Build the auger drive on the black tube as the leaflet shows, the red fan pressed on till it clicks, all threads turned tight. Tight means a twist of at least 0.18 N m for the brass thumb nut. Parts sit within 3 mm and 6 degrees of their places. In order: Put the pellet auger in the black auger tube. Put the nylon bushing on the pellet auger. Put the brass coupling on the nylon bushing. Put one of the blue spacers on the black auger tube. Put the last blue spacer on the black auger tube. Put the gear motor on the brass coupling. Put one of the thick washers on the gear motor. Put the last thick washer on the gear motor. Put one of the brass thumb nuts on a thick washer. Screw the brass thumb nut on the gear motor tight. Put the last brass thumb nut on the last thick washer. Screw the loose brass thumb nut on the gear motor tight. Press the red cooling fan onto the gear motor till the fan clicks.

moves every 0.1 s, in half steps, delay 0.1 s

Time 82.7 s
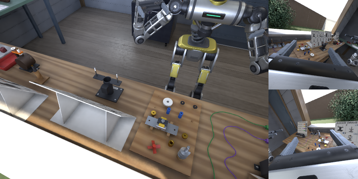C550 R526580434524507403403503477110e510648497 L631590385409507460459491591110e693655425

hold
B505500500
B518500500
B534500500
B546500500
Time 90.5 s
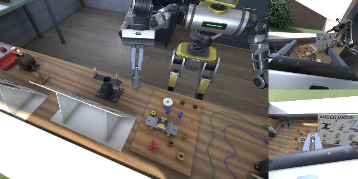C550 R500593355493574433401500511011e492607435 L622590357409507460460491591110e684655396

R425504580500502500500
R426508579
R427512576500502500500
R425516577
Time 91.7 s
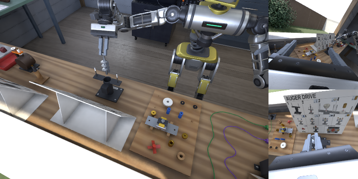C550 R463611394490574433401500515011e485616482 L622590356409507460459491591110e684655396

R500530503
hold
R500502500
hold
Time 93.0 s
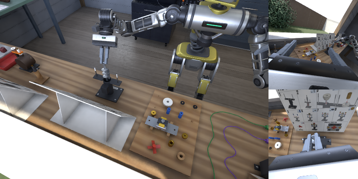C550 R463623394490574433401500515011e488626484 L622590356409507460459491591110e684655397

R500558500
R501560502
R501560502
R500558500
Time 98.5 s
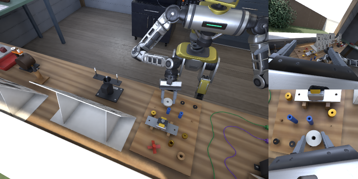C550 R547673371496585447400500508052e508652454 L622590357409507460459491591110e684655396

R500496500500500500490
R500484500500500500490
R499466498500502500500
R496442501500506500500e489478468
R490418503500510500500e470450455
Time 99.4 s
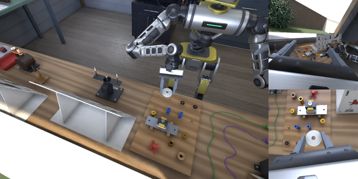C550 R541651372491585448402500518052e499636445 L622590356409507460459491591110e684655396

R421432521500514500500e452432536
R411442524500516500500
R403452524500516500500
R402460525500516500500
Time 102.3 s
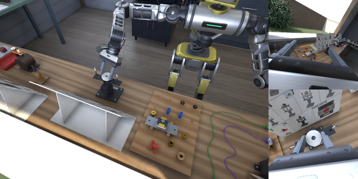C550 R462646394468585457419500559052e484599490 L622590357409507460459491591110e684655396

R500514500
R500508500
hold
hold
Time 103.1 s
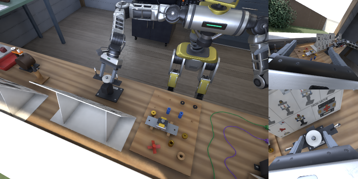C550 R462649394469585457419500559066e484599490 L622590357409507460459491591110e684655396

R501496502
R501484502
R500464500
R502436496
R510418490500500500480
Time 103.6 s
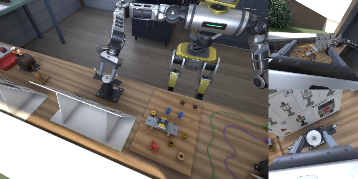C550 R462645394468584457419500559066e484599490 L622590357409507460459491591110e684655396

R532430466
R557454443498502501500
R570476429
R574492426
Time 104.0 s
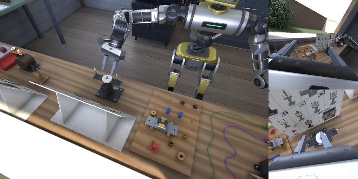C550 R469631387468584456420500560046e483608479 L622590357409507460459491591110e684655396

R576504424498502501500
R575510423497502502500
R574516426
R574520426497500502500
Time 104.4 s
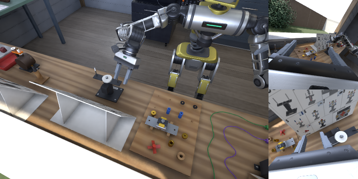C550 R485630370466583456420500561046e486618456 L622590357409507460459491591110e684655396

R574522426497502502500
R573526427e539502424
R572528430498500501500e536494434
R572530430497500502500e537488438
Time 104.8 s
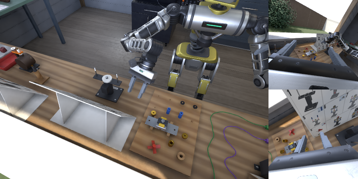C550 R502635354465582455421500561046e495622438 L622590356409507460459491591110e684655396

R572536430e545494437
R570538429497502500500
R569542432497502500500e556502444
R569546432497500502500e557494446
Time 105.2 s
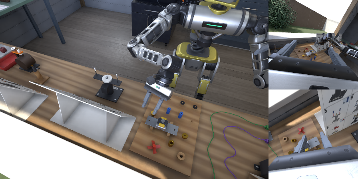C550 R517643338463581455422500562046e505621423 L622590357409507460459491591110e684655396

R566550434497500502500e562496449
R564554435e566494454
R561560441497502500500e567488456
R554560448e567492463
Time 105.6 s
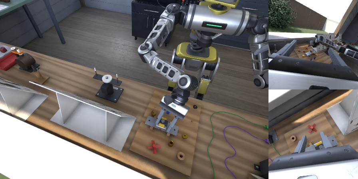C550 R532654323462580454422499563046e519619411 L622590356409507460459491591110e684655396

R539548462497500500500e554500475
R522534476e535498484
R510518490
hold
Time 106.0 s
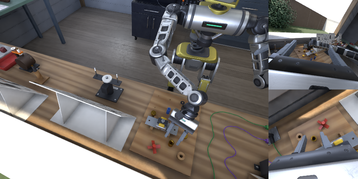C550 R541664314461579453423500564046e531618405 L622590356409507460459491591110e684655396

R500502500500500500500
hold
hold
R500510500
R500520500
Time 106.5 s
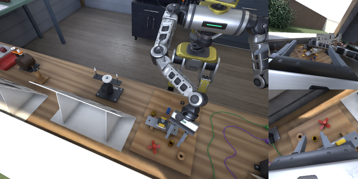C550 R541665314461579453423500564046e532618405 L622590356409507460459491591110e684655396

R500532500
R500536500
R501530502500498500500e502502499
R500520500e499496498
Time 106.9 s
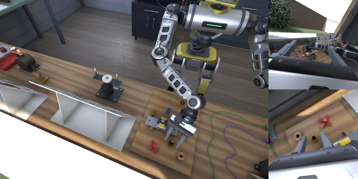C550 R541671314461579453423500564046e533620405 L622590357409507460459491591110e684655396

Re500496497
R500504500
hold
hold
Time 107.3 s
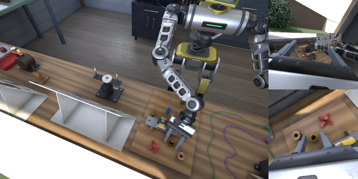C550 R541674314461579452422500563046e533620405 L622590357409507460459491591110e684655396

R500500500500500500460
R500500500500500500460
R500500500500500500468
hold
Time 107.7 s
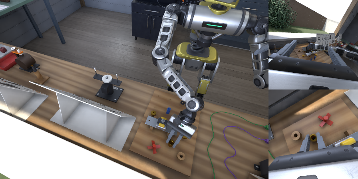C550 R541674314461579452422500563023e533620405 L622590357409507460459491591110e684655396

R500498500
R500486500
R500466500
R496440505
R490418510500502500500
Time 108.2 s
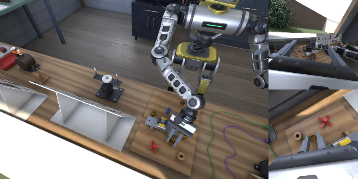C550 R541669314461579452422500563023e532618405 L622590356409507460459491591110e684655396

R480408520
R470408530
R458416541
R449424549500502500500
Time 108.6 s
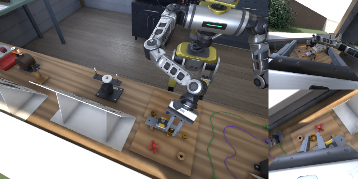C550 R536649319461579452423500563023e523610407 L622590356409507460459491591110e684655396

R443434557
R436444562
R431454565
R429462569502502499500
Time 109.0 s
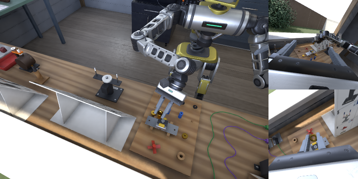C550 R523635332461579452423500564023e508605416 L622590356409507460460491591110e684655396

R429468572
R427474573501502502500
R424478573
R424484573
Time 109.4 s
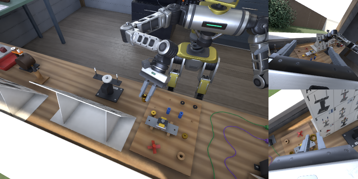C550 R508628348460579453424500565023e494603431 L622590357409507460460491591110e684655396

R426488574502502499500
R426490574
R426492574500502500500
R426496574
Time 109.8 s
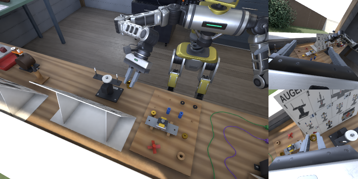C550 R491625365460579454424500565023e485602451 L622590356409507460460491591110e684655396

R427500573
R426504572500502500500
R424510573
R429520572
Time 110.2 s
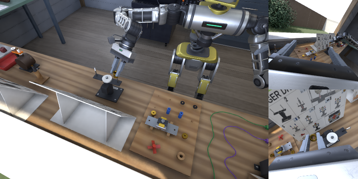C550 R475626381459579454425500566023e482600472 L622590357409507460459491591110e684655396

R439536562
R450550549
R471550529501502502500
R490538510
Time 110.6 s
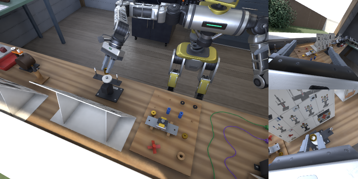C550 R462635394459579454425500567023e484597490 L622590357409507460459491591110e684655396

R500520500
R500506500
hold
hold
R500506500499500498500
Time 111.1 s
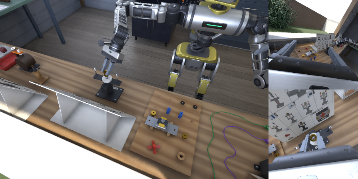C550 R462639394459579455426499567023e484597491 L622590357409507460459491591110e684655396

R498514501
R498516501
R500516500
R501516502
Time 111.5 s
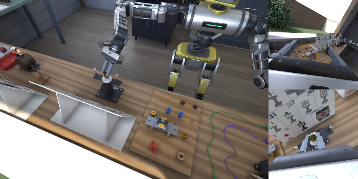C550 R462641394459579454426500567023e484597492 L622590357409507460459491591110e684655396

R500514500
R500508500
hold
hold
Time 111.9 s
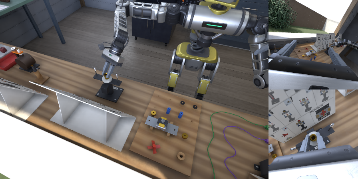C550 R462644394459579454426500567023e484597492 L622590357409507460459491591110e684655396

hold
R500500500502500499513
hold
hold
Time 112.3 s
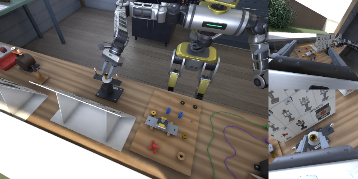C550 R462644394459579455426500567036e484597491 L622590357409507460459491591110e684655396

hold
R500496500
R500482500
R502464499500498500504
R508442497500496500500
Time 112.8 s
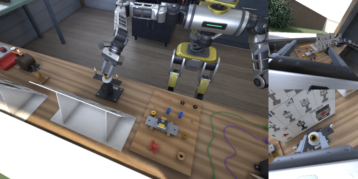C550 R462641394460579455426500567036e484597491 L622590356409507460459491591110e684655396

R518426491500492500500
R549436476500486500500
R582458462502482499500
R598482455502480499500
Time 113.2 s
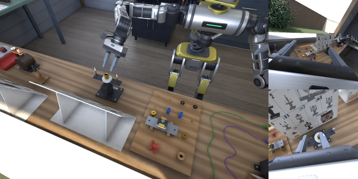C550 R470628391463579451420500560040e483597489 L622590357409507460459491591110e684655396

R600498454503480500500e492506442 Le500500500
R602510453503480500500
R602514453502480499500
R600522454502480499500
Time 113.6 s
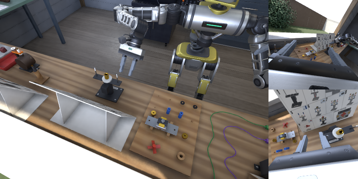C550 R492627380471580448412499547040e482599476 L622590357409507460459491591110e684655396

R600526454502478499500
R600530457502478499500
R600532457502480499500
R598534458502480499500e522516422
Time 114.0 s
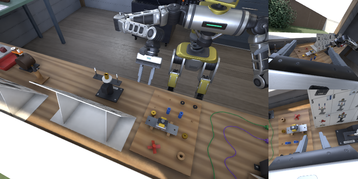C550 R514633370480581445406499533040e483603459 L622590357409507460459491591110e684655396

R595538457502480499500
R595542457500480500500
R594548459500478500500
R590552461502478499500
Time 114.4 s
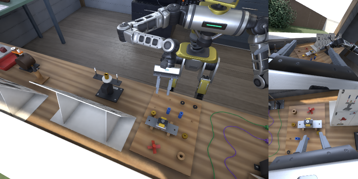C550 R536642360489582444402499518040e489608442 L622590357409507460459491591110e684655396

R589556462502480499500
R583560464502480499500
R574562468502482499500e539526459
R553550478499486498500
